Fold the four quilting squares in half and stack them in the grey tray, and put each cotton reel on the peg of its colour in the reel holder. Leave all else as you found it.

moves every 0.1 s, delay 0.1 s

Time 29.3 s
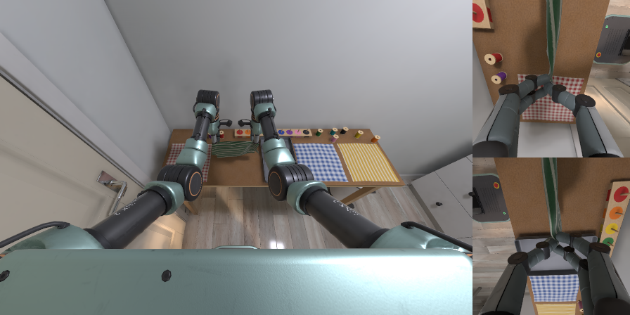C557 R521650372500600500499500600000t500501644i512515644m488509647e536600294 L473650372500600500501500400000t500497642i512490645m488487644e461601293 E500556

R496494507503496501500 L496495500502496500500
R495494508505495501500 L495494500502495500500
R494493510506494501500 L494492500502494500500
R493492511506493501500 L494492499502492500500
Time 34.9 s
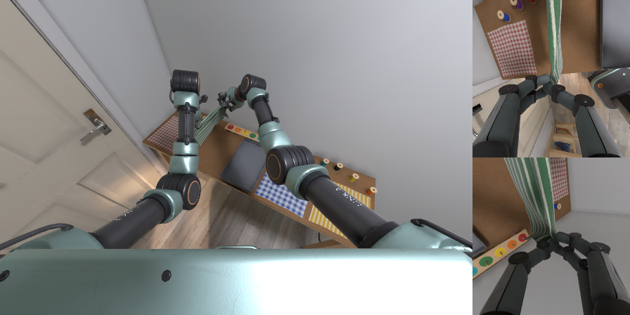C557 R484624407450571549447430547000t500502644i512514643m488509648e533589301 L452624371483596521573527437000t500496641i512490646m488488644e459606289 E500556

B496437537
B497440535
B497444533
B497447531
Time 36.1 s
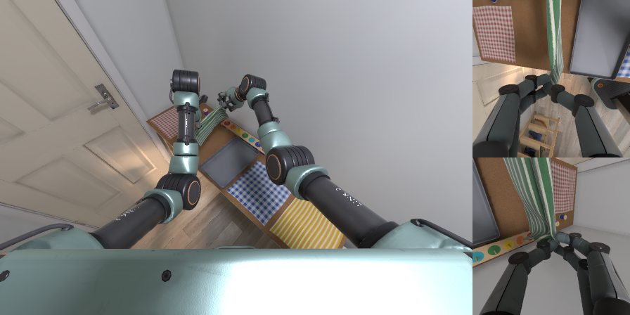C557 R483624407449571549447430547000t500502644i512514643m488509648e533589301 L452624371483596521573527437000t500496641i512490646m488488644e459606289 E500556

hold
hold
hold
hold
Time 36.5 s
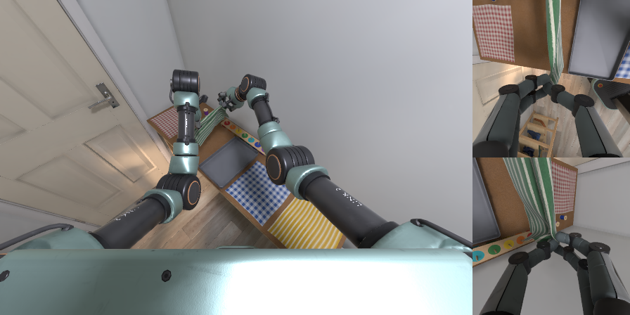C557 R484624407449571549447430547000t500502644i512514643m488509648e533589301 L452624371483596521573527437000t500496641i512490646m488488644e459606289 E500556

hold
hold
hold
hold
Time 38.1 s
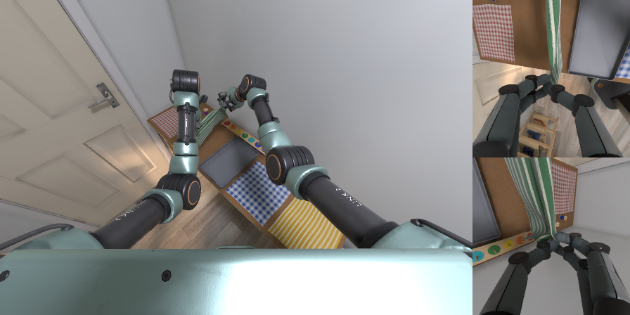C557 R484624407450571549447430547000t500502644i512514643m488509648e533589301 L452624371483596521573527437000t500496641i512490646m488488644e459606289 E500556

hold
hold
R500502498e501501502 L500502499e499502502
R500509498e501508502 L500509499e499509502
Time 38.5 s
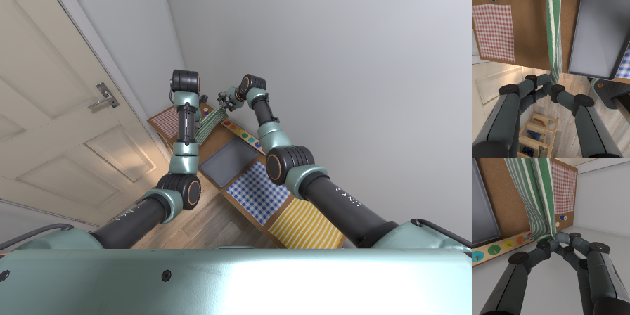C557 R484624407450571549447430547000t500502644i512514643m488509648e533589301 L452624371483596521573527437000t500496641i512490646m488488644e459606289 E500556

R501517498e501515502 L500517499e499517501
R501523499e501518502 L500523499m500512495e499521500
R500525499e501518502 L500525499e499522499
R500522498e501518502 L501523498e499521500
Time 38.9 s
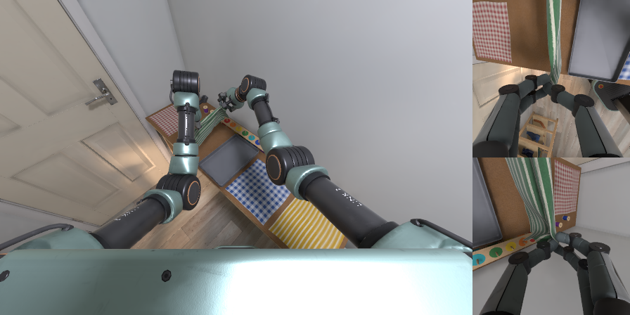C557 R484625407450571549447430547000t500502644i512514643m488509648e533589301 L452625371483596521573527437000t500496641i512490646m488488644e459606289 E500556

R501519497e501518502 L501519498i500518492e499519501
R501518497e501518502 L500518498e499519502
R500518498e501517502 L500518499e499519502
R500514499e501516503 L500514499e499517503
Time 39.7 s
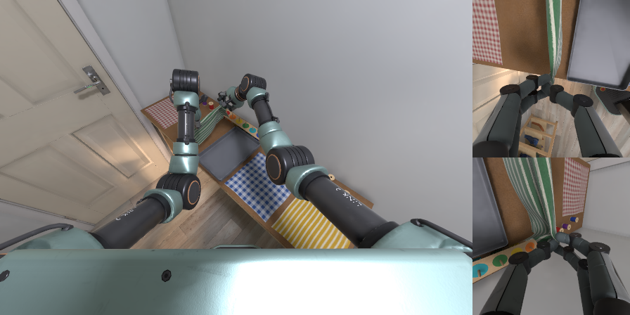C557 R484623407450571549447430547000t500502644i512514643m488509648e533589301 L452623371483596521573527437000t500493640i512491646m488491644e459606289 E500556

Lt500487491m500510496
hold
hold
hold
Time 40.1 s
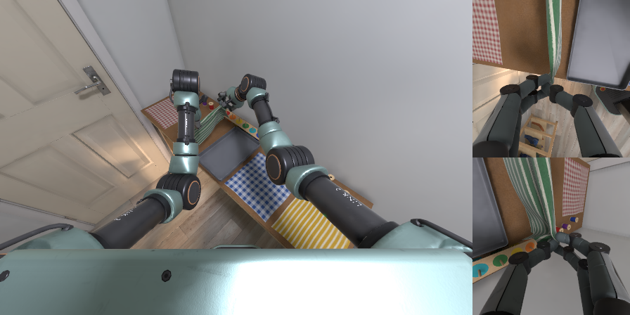C557 R484623407450571549447430547000t500502644i512514643m488509648e533589301 L452624371483596521573527437000t500493641i512491646m488491644e459606289 E500556

hold
R501501498 L500500499499501499500
R501503498500501499500 L500501500498501498500
R502505499499502498500 L500503500497501498500
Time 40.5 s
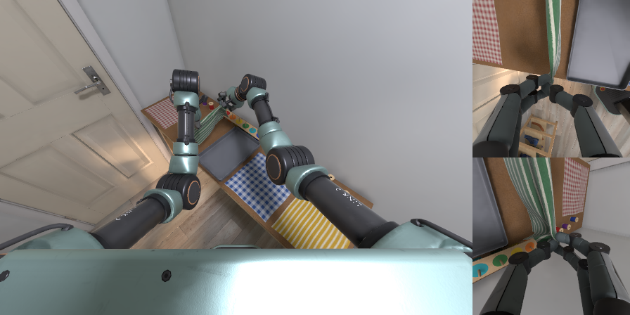C557 R484624407450571549447430547000t500502644i512514643m488509648e533589301 L452624371484596521573526436000t500493641i512491646m488491644e459606289 E500556

R501505499499502498500 L500505500496501498500
R502506498499501498500 L501507500495500497500
R503507497499501497500 L502507500495500496500
R503508498499502497500 L502508500496501496500
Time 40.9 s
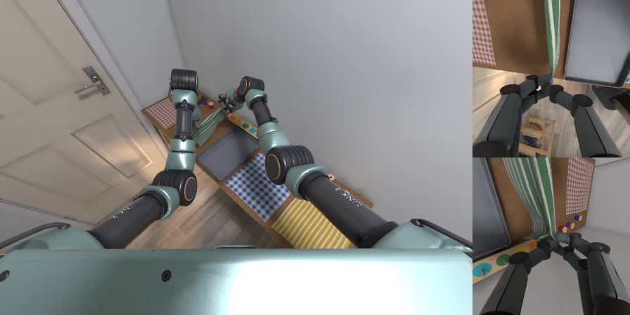C557 R484627407453573549446432549000t500502644i512514643m488509648e533588301 L452626372487598515573519434000t500493641i512491646m488491644e456604291 E500556

R502509497499502497500 L501509499496501496500
R503509497498501497500 L502510499495500496500
R504510497498501497500 L502511498495500497500
R505511496498500497500 L504512496497500497500
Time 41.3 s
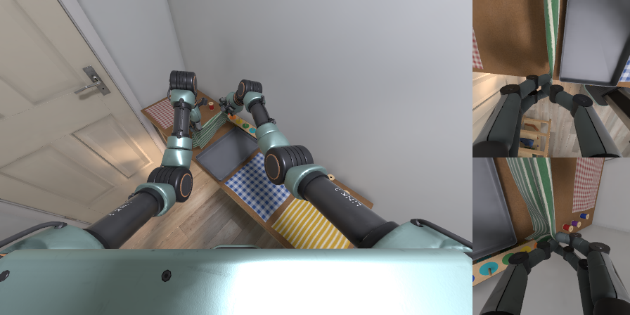C557 R485631406457577548444436552000t500502644i512514643m488509648e532588301 L453631372493599508573510433000t500493641i512491646m488491644e453603293 E500556

R506513493497500496500 L506513494497500497500
R508513491496500496500 L507513492497500497500i500518492
R508513490496500497500 L508513491498500497500
R510513490496500496500 L509514490497501497500t500486491
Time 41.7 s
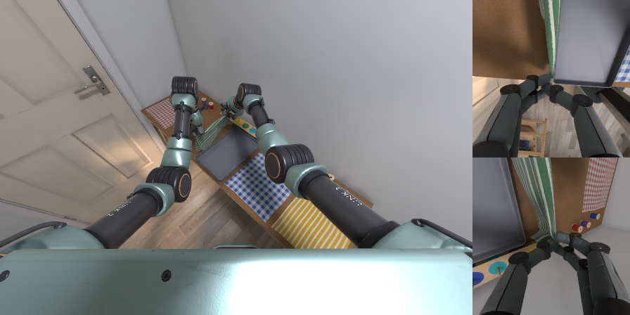C557 R488637404462581545441441555000t500502644i512514643m488509648e533588301 L455637370498600503574504432000t500493641i512491646m488491644e452604293 E500556

R510512490496500496500 L510513490496500497500
R510511489496500496500 L510512490496500497500
R511512488496499496500 L510512489496500497500i500518491m500510495
R511511488495499495500 L511512488496500497500
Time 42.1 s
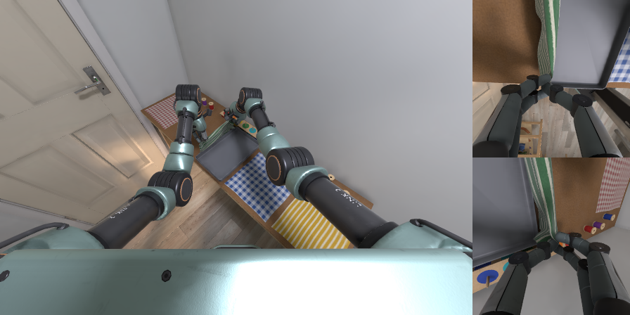C557 R492643401466585540438448559000t500502644i512514643m488509648e533590300 L459643366502600498573497432000t500493641i512491646m488491644e453606290 E500556

R511510488495500495500 L511511488496500496500
R511510488495500495500 L512511489496500496500
R511511487495500495500 L511511489496500496500
R512511488495500495500 L511512488496500496500
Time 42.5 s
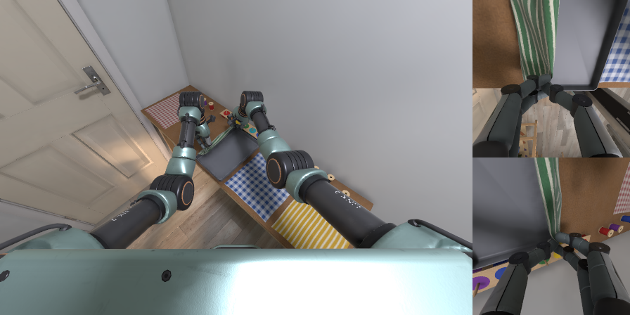C557 R497649396473590533434457562000t500502644i512514643m488509648e534592299 L464648361508599491573489433000t500493641i512491646m488491644e454608289 E500556

R511511488496500496500 L511511488496500497500
R511510488496500496500 L511510489496500497500
R511510489495500495500 L511510489496500496500
R511509489495500495500 L510510489496500496500
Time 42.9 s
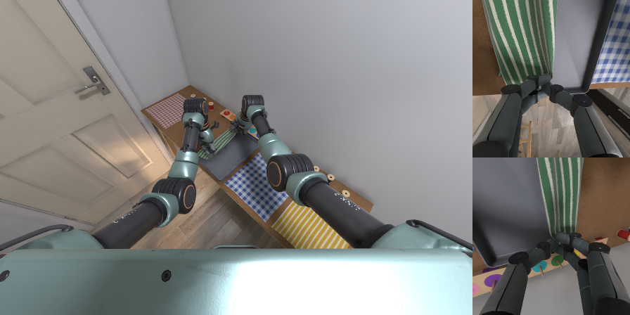C557 R502654391479594527431466564000t500502644i512514643m488509648e534594298 L469654357513598485572481434000t500493641i512491646m488491644e455609287 E500556

R510509489496500496500 L510511490496501497500
R510510489496500496500 L509510490497501497500
R510508490496500496500 L509509490497500497500
R509508490496500496500 L509508491497500497500
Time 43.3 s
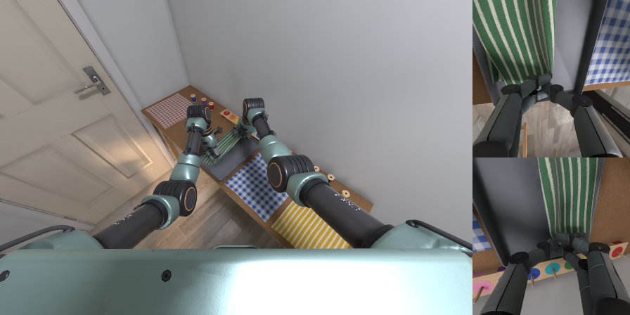C557 R506659387485597520429475566000t500502644i512514643m488509648e535594298 L474659352518596479570473434000t500493641i512491646m488491644e456610285 E500556

R509508490496500496500 L509508491497500497500
R509507491496500496500 L508508491497500497500
R508505491497500497500 L508507491497500497500
R507504492497500497500 L508506492497500497500
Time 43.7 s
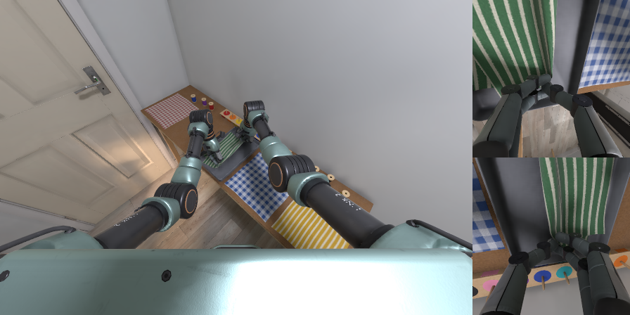C557 R510663384491599515428483567000t500502644i512514643m488509648e536594298 L478663349522594475569467436000t500493641i512491646m488491644e457611284 E500556

R507504492497500497500 L507504493497500498500
R506503493498500497500 L506503493498500498500
R505503493498500498500 L505503494498500498500
R504502494498500499500 L504502495
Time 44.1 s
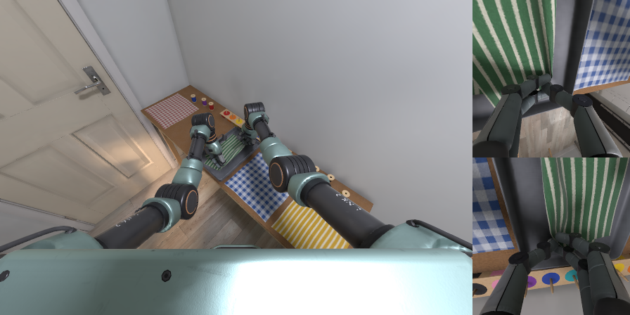C557 R513665381495599511427489568000t500502644i512514643m488509648e536595298 L481665346525592471568462437000t500493641i512492646m488491644e457611283 E500556

R504501495498500499500 L503501496499500499500
hold
R501499498
R501499498
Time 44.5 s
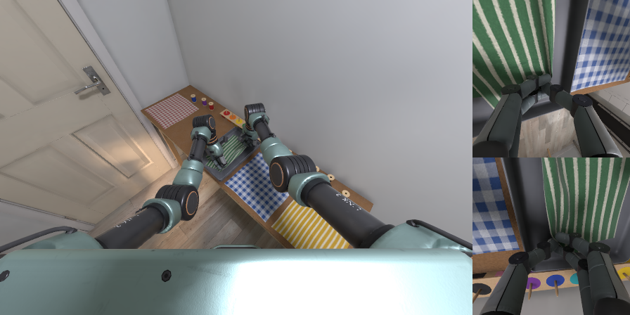C557 R515666380497600508427492568000t500502643i512514643m488509648e536595298 L482666345527591469567460438000t500493641i512492646m488491644e457612283 E500556

L500499498
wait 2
R500498498 L500499499m500510496
R500498498500499500500t500509493i500496499m500485492 L500499499500501500500t500496496i500510495m500505498
R500497499t500490500i500502502m500501497 Lt500515502i500497498m500495501
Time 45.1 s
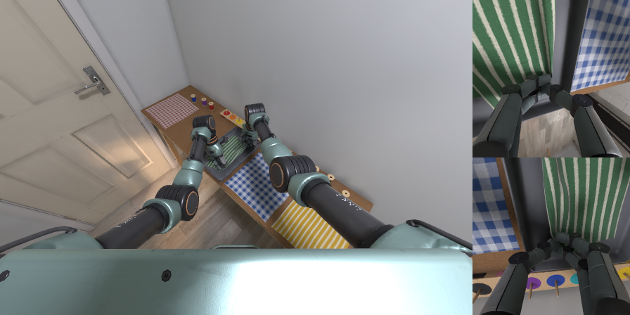C557 R515666379497600508427492568000t500502643i512514643m488509648e536595298 L482666345527591469567460438000t500493641i512492646m488491644e457612283 E500556

R500497499t500480501i500507503m500512498 L500498499t500524504i500487501m500488503
R500497499t500476502i500509503m500514499 L500498500i500483502m500487502
Rt500479503i500506502m500513501 L500497500t500521504i500487502m500490502
R499497499t500490502m500506501
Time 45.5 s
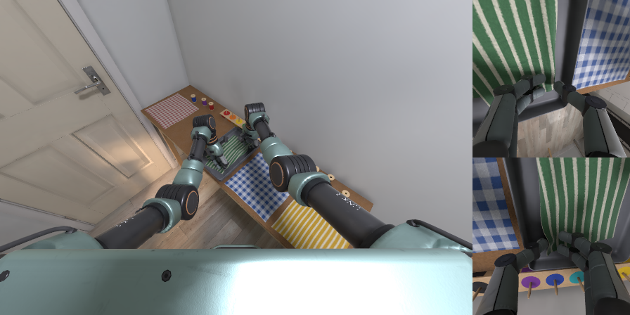C557 R515666380497600508427492568024t500480645i512521646m488521646e536594298 L482666345527591469567459438020t500517645i512479646m488480646e457611283 E500556

L499498499
Rt500501500 L499498499t500502500
R500497498 L499497499
R499493499m500499500 L498493500501499499500
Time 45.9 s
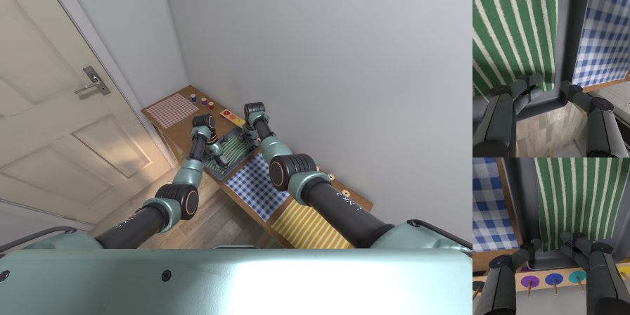C557 R514665380497600508427492568029t500476646i512522647m488523647e536594299 L482665345527591469567459438028t500523646i512478647m488478647e457611283 E500556

R497489501501500501500 L497489502503499499500
R496485502501500502500 L496486502505498498500
R496484501500500503500 L496485502506497498500
R496484502501499504500 L495485502507497498500
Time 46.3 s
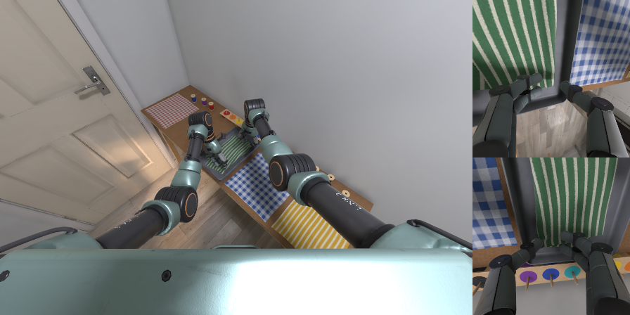C557 R513661381495599509427490568028t500477646i512522647m488522647e536594299 L480661346529592475567461437028t500523645i512478647m488478647e457613282 E500556

R496485503502499504500 L495484503507498499500
R495486504502500504500 L494485504506499501500
R493485505503500504500 L493486506506499502500
R492487506504500504500 L492488507505499503500
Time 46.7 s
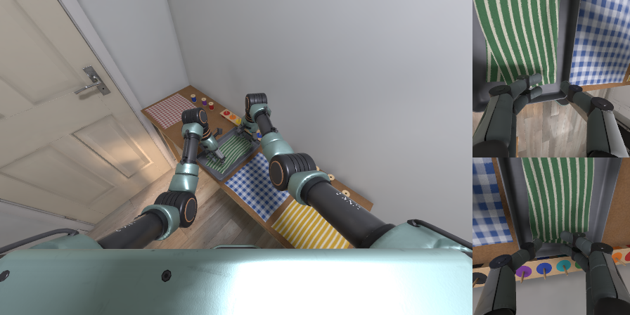C557 R511655383489599511427484567028t500477646i512522647m488522647e536594299 L478655349530594485569468435028t500523645i512478647m488478647e456615279 E500556

R491488507504500504500 L491488507505500504500
R491488507504500504500 L491488507505500504500
R491490507503500504500 L491489507505500505500
R492492506503500504500 L492491507505500505500
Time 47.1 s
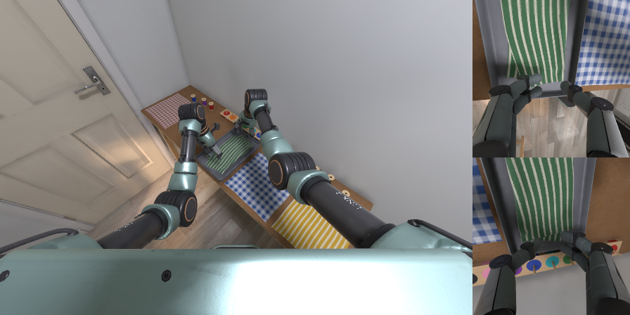C557 R506650387483597517428476565028t500477646i512522647m488522647e535593299 L474650352525597492571476434028t500523645i512478647m488478647e456615280 E500556

R493492506504500504500 L493493507504500504500
R494494504503500503500 L494495505503500503500
R496496503502500502500 L496496503503500502500
R498497501 L498497501
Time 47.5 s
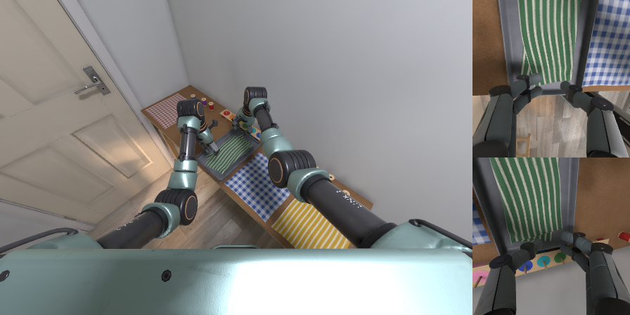C557 R503647390478595520430470564028t500477646i512522647m488522647e535592300 L471648355519598498572484433028t500523645i512478647m488478647e456614280 E500556

hold
L500499499
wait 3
R506499495500501500500 L496500495500498501500t500498500i500501500m500501500
R513500490499502499500 L491502490501496502500t500492498i500506499m500505499
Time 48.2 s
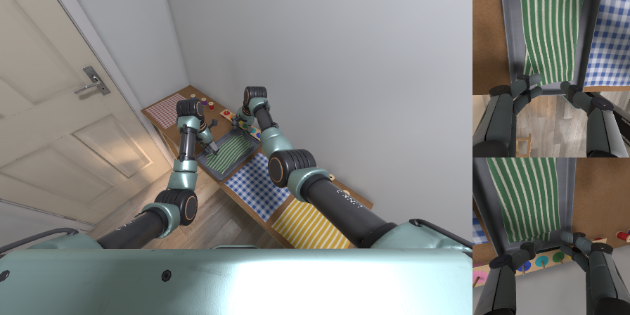C557 R503647390478595521430469564028t500477646i512522647m488522647e535591300 L470647356519598499572485432028t500523645i512478647m488478647e456614280 E500556

R520500486499502499500 L487503485501494502500t500498500i500502500m500501500
R525499483498503499500 L483503481501492502500t500492497i500506498m500506498
R530500480498504498500 L480504478502491502500t500501501i500501501m500501501
R533500479497504497500 L478506476502490502500t500497500i500503500m500502500
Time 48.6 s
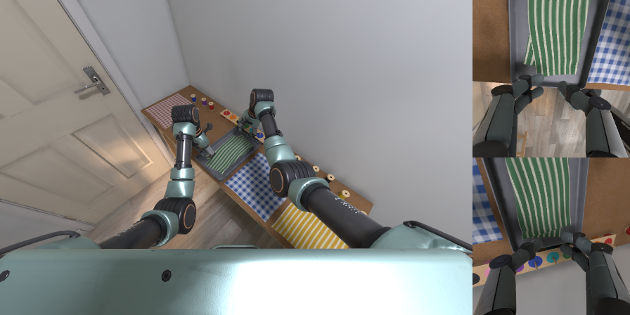C557 R512647384480596520432472568028t500477646i512522647m488522647e538602293 L464649349516599502579489440017t500517644i512482646m488482646e454620271 E500556

R536500476497504497500 L475507474502488503500t500495499i500505499m500505499
R537500476497504498500 L474506474502488503500t500502501i500499500m500499500
R538501475497504498500 L474506473501488503500t500504501
R538500476497505497500 L474507472501488503500
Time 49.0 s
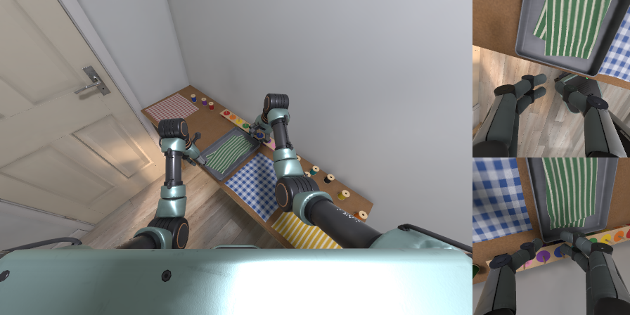C557 R526648376484597518435476572028t500477646i512522647m488522647e543609288 L454652340512599507588493453012t500514644i512485646m488485646e450625262 E500556

R536500477496505497500 L475507474502488503500
R535501478496504498500 L476506475502489502500
R530501480497503498500 L479505478501490502500
R526500483498503498500 L482504481501492502500
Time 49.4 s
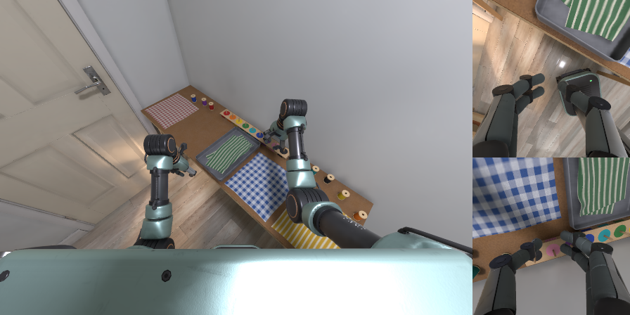C557 R543648366489598514440482578028t500477646i512522647m488522647e552616282 L443655328506599512595497469020t500519645i512482646m488482646e440630249 E500556

R521499487498503498500 L486504485501493502500
R516500490 L490503489501495501500
R508500494 L494501494
hold
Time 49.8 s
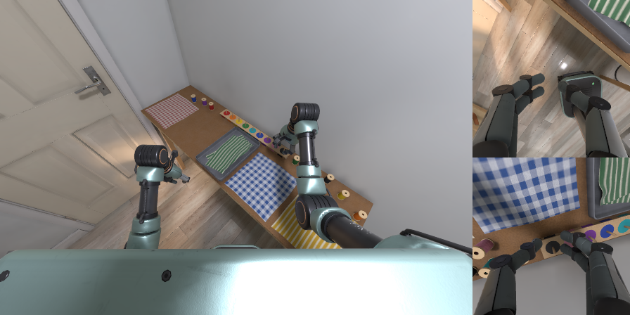C557 R552649360492599512442485580028t500477646i512522647m488522647e558618279 L437657322503599514598500480020t500519645i512482646m488482646e433631241 E500556

R500499499 L500499499
hold
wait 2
B501501496
B503505485
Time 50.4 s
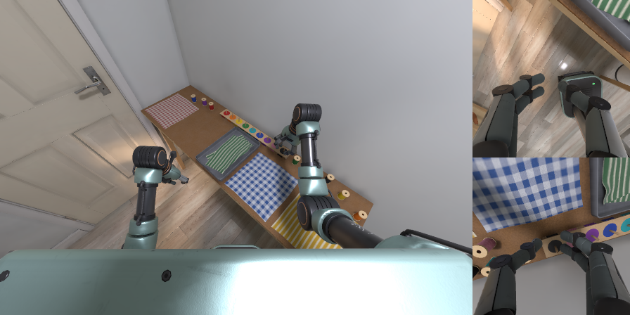C557 R553649360492599512442486580028t500477646i512522647m488522647e559619278 L436657322503599514598500480020t500519645i512482646m488482646e432630240 E500556

B507510468
B510515453
B512518442
B514520436
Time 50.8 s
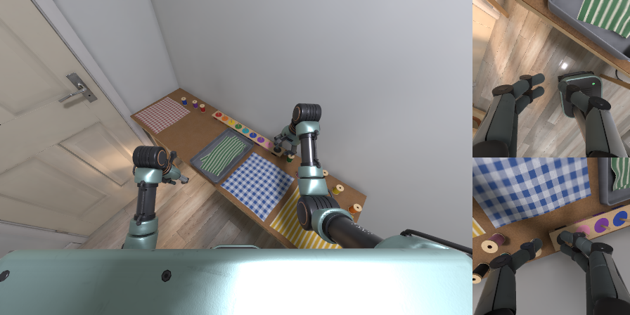C557 R553649360492599512442486580028t500477646i512522647m488522647e558619279 L436657322503599514598500480020t500519645i512482646m488482646e432630241 E500556

R500499498500501500500 B515521431
B515521433
B513519440
B511515450
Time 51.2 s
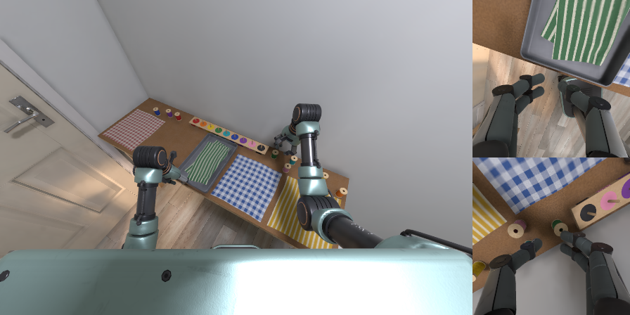C557 R553649360492599511443486581028t500477646i512522647m488522647e559619278 L436657322503599514598500480020t500519645i512482646m488482646e432630240 E500556

B508511463
B504506480
hold
hold
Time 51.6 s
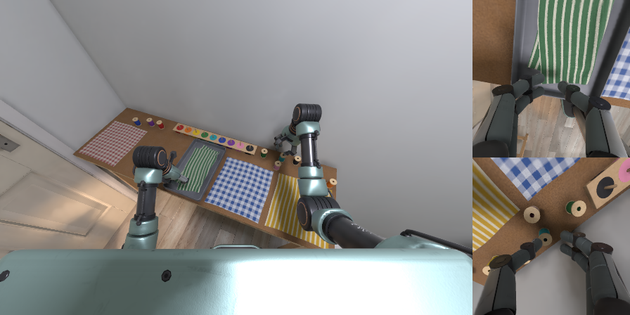C557 R553649359492599511443486581028t500477646i512522647m488522647e559619278 L436657321503599513598500480020t500519645i512482646m488482646e432630240 E500556

hold
R500499500
hold
hold
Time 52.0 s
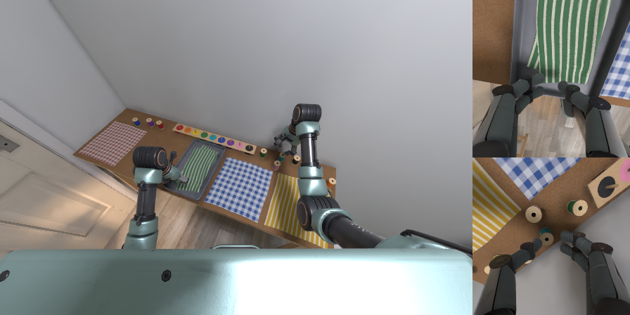C557 R553649360492599511443486581028t500477646i512522647m488522647e558619279 L436657322503599514598500480020t500519645i512482646m488482646e432630241 E500556

hold
hold
L500502499500501501500
L501507499500503501500
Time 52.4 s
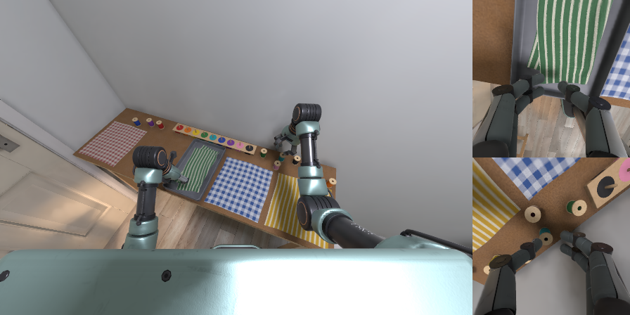C557 R553649360492599511443486581028t500477646i512522647m488522647e558619279 L436657322502599514598500480020t500519645i512482646m488482646e432630240 E500556

L502511498499504502500
L502513498499505503500
L502514498499505503500
L501512498499505503500
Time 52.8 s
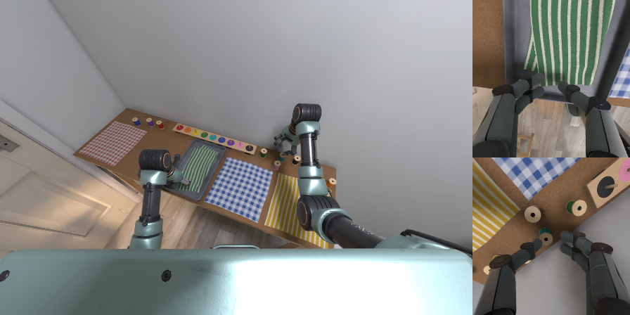C557 R553649360492599511443486581028t500477646i512522647m488522647e558619278 L437662321500599512596503473020t500519645i512482646m488482646e435631239 E500556

L500509499
L501505500
L500502500
L500501499
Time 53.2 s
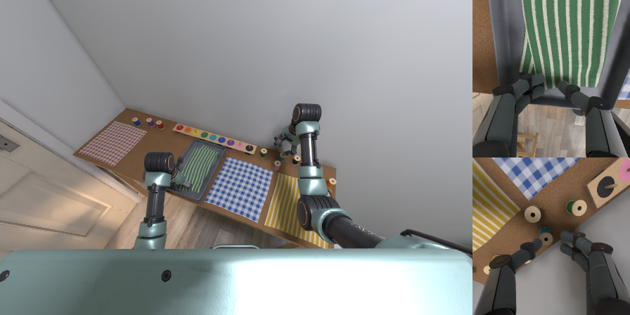C557 R553649360492599511443486581028t500477646i512522647m488522647e558619279 L437666321498599511595505470020t500519645i512482646m488482646e438631238 E500556

L500502499
L500502499
L500502499
L500502500
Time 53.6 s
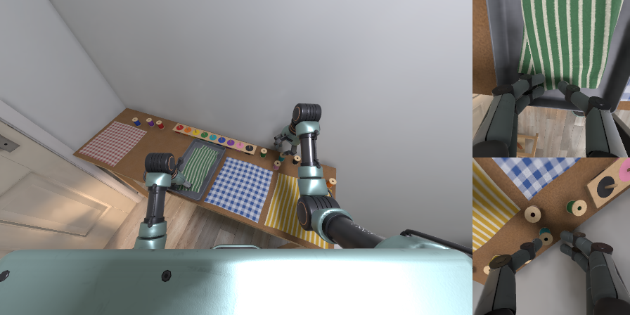C557 R553649360492599511443486581028t500477646i512522647m488522647e558619279 L437667321498599511595505470020t500519645i512482646m488482646e438631238 E500556

L500501500
L500501500
L500501499
L500502499
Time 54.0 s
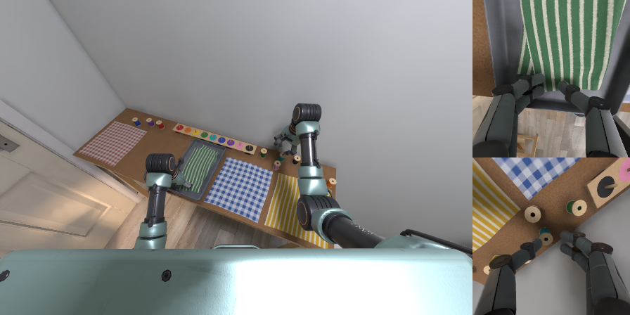C557 R553649360492599511443486581028t500477646i512522647m488522647e558619278 L437668321498599511595505470020t500519645i512482646m488482646e438631238 E500556

L500502499
L500502499
hold
L499502500
Lt500502501
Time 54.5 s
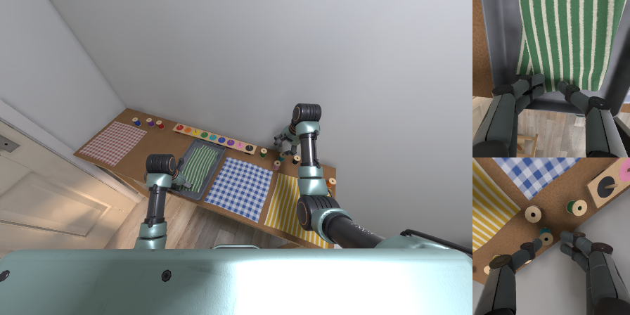C557 R553649360492599511443486581028t500477646i512522647m488522647e558619279 L437669322499599512595505470020t500518645i512482646m488482646e438631238 E500556

hold
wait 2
Lt500497500i500504500m500504500
hold
Lt500496500i500504500m500504500
